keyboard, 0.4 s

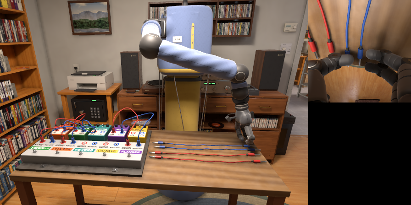R 463 505 831, 21 97 -13, 8 11 99, 23, tips 0 -24 159, 15 22 160, -15 22 160. Base. Camera 537, 0 33 95, 100 1 0

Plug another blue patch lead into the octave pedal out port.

> d2 f17 w8 i4 e1 l2 x1
